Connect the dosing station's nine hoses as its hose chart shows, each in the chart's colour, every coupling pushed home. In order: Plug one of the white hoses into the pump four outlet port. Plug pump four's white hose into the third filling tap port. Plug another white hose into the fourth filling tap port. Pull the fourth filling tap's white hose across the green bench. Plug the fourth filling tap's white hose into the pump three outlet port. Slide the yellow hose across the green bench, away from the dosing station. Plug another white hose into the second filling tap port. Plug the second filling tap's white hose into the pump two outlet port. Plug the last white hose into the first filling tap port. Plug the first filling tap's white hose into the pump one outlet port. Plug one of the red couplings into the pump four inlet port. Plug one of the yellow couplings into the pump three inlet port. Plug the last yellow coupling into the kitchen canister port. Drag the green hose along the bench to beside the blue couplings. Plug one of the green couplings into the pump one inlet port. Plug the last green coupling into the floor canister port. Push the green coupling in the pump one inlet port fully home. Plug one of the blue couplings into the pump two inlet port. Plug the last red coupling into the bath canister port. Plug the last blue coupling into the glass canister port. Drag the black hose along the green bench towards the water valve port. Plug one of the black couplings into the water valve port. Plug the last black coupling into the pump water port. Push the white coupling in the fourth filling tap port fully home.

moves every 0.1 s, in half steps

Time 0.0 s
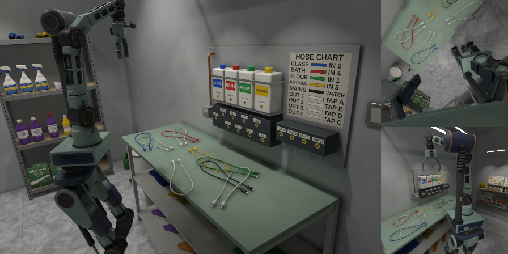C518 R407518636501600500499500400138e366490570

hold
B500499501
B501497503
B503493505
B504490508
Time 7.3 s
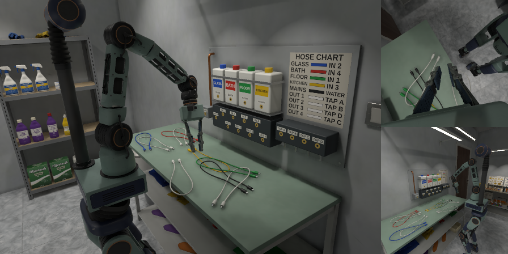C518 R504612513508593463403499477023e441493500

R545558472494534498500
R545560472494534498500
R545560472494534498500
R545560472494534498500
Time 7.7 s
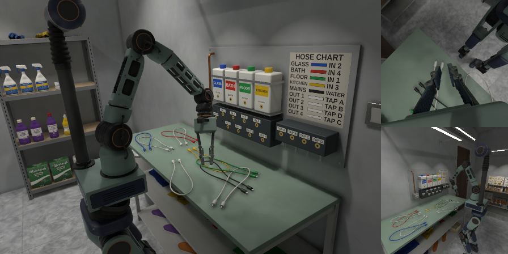C518 R513624507499591458400499500022e457501513

R545562472494534498500
R543564472494534498500
R541564474494534500500
R539562474494532500500
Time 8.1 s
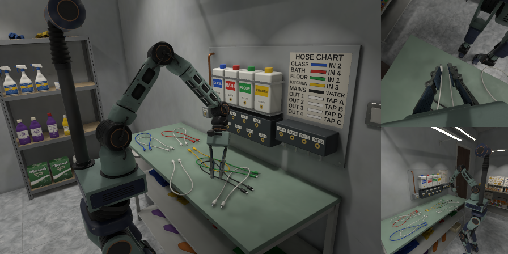C518 R524639500485588455405500530023e474514521

R533558478494530500500
R525554485496526500500
R515546489498514500500
R510536494500504500500
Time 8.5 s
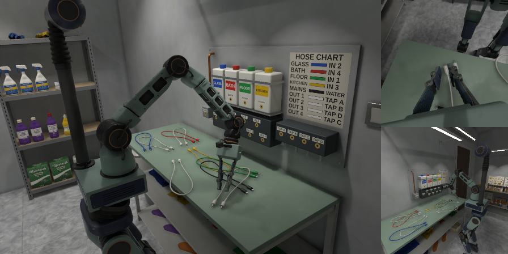C518 R529651496476586456412500547023e486527523

R504520498
hold
hold
hold
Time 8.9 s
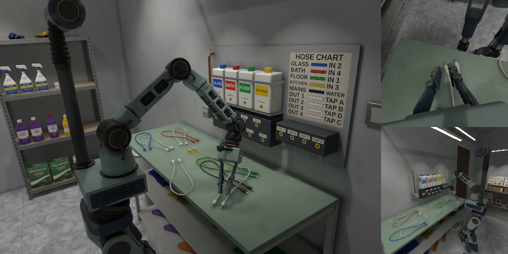C518 R530654496476586456412500547023e487528523

hold
R496518500500494500500
R494536500500490498500
R494542502500492498500
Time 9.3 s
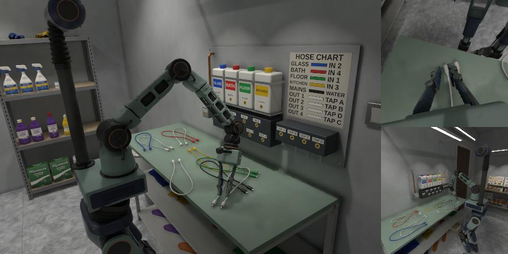C518 R529658496478587455410500544022e488530525

R498536502500494500500
R498530500
R500524500
hold
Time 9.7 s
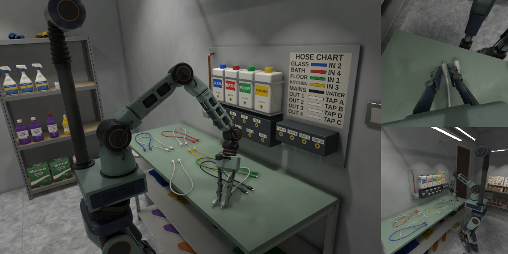C518 R529664496479586454409500542023e490534527

hold
R500500500502500500492
hold
hold
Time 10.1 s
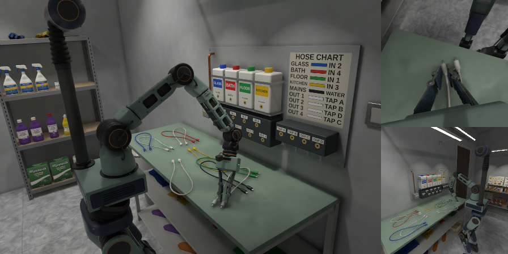C518 R529665496479587455409500542014e490534526

hold
R500502500
R500514500
R500526500
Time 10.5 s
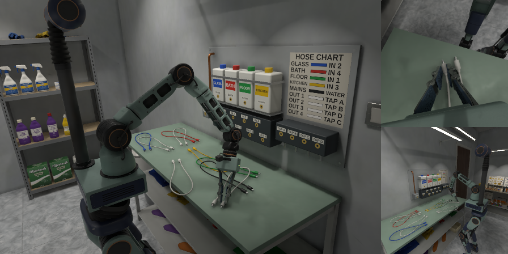C518 R529666496479587455409500542016e490535526

R500526500
hold
R498512498500500500500
hold
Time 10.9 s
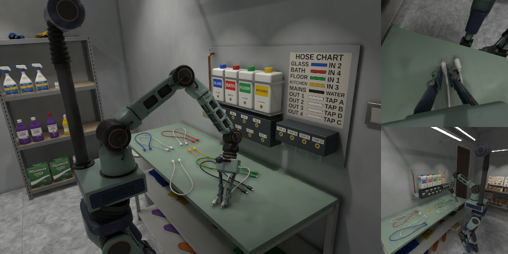C518 R529667496480587455409500542015e491536527

R498512498500500500492
R498512498500500500492
R498512498500500500492
hold
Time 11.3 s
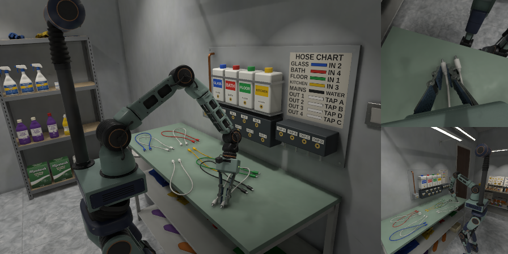C518 R529667496480587454409501542015e491536527

R500508498
R502488502500498502500
R504468504500492500500
R508458508500482500500
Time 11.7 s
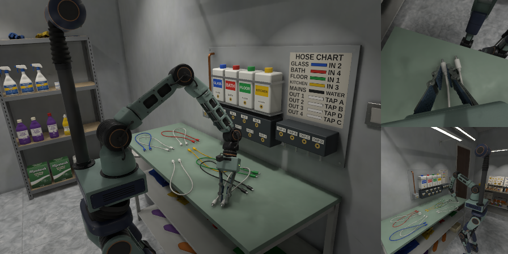C518 R529664497481587454408500539015e489534527

R510462509500474500500
R513468513500468500500
R517466517500464500500
R519466519500464500500e476470497
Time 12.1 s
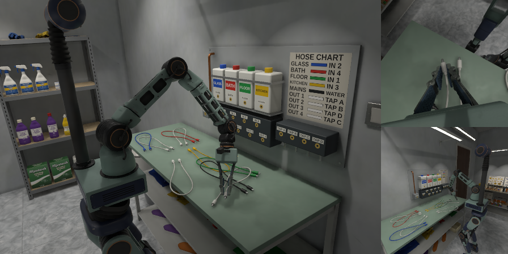C518 R532656500492587451401500517015e483527528

R519468519500464500500
R521470519500464500500
R521472523500464500500
R521472525500462500500
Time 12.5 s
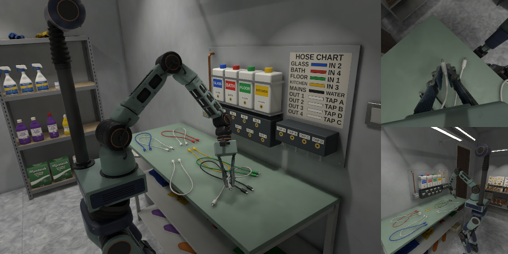C518 R537650504505587451401500489015e478521528

R521472525500462500500
R521474525500464500500
R523476525500464500500
R523476525502464500500
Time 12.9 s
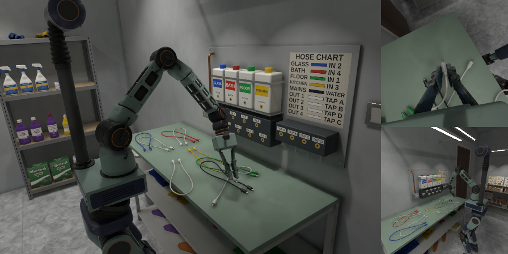C518 R542644510519587454408500462015e473517527

R523474527502464500500
R523474529502462500500
R521478529500462500500
R521478527500464498500
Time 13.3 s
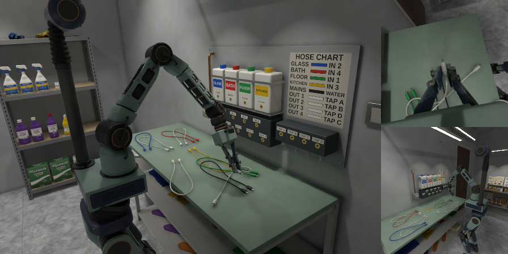C518 R547638516531587462422500437015e469512524

R523476529500464498500
R523476529502464500500
R521478529502464500500
R521480529500464500500
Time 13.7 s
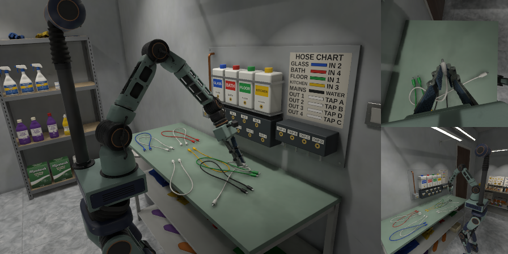C518 R552633522540587472442500418015e467509520

R522478531500462500500
R524478531502462500500
R521478529502464500500
R522480531500464500500
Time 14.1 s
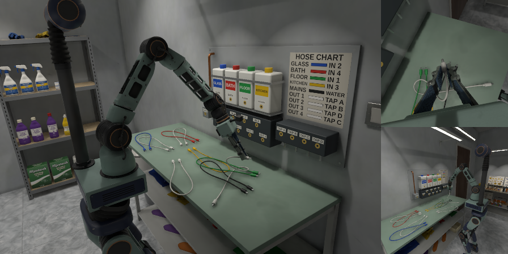C518 R556629529546587485468500405015e466506515

R522480533500462500500
R522480533502462500500
R520480533502464500500
R520480533500464500500
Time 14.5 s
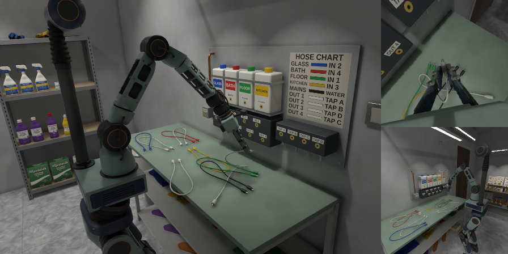C518 R561624536548587498495500400015e468505508

R520482535500462500500
R520484533502464502500
R520484533502464500500
R520486535502462500500
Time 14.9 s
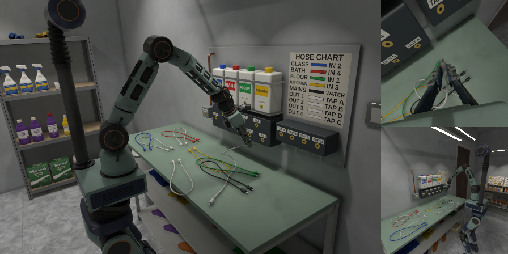C518 R565620543547588511523500403015e473506500

R520488537500462500500
R520492533500466500500
R518498531502470500500
R522508533502480500500e539530482
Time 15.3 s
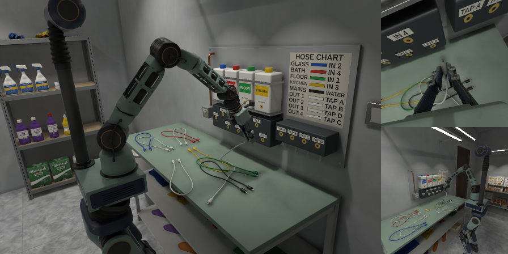C518 R570619551542588523547500412015e480510492

R528518537500490500500e538534504
R528526531
R521526521
R510516509
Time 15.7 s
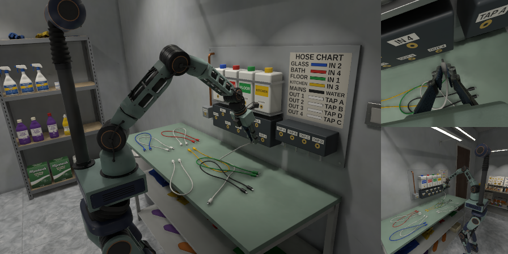C518 R575623557541588524551500414015e488516494

hold
hold
hold
R512500509500500498500
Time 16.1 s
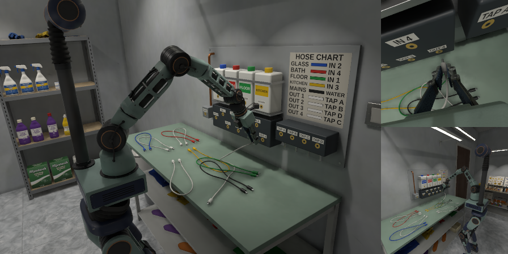C518 R576624558541588524551500414015e488517494

R525502521500498498500
R525502521
R519500513
R514498509
